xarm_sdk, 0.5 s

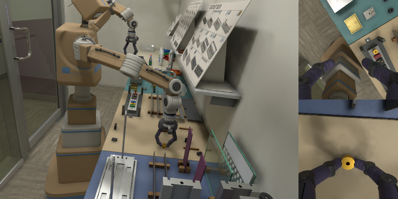R 421 -548 21, 0 0 -100, -97 25 0, 16, tips 0 -18 145, 0 15 145. L 346 235 283, 0 0 -100, 71 -70 0, 45, tips 0 31 146, 0 -31 146. Base. Camera 76 -1330 627, 26 88 -40, 96 -24 12
right.set_servo_cartesian([421.4, -548.3, 21.2, 179.8, -0.2, -104.3])
right.set_gripper_position(111)
right.move_thumb(0.0, -17.6, 145.3)
right.move_index(0.0, 15.5, 145.4)
left.set_servo_cartesian([346.0, 234.8, 282.7, 179.8, -0.1, 45.4])
left.set_gripper_position(306)
left.move_thumb(0.0, 31.3, 145.9)
left.move_index(0.0, -30.7, 146.5)
base.move(0.0, 0.0, 0.0)

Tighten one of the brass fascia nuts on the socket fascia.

right.set_servo_cartesian([411.6, -514.4, 76.9, 179.8, -0.1, -94.9])
right.set_gripper_position(12)
right.move_thumb(0.0, -1.0, 138.4)
right.move_index(0.0, -6.5, 135.6)
left.set_servo_cartesian([353.3, 209.6, 252.2, 179.6, -0.1, 66.5])
left.set_gripper_position(198)
left.move_thumb(0.0, 21.6, 144.9)
left.move_index(0.0, -18.4, 144.4)
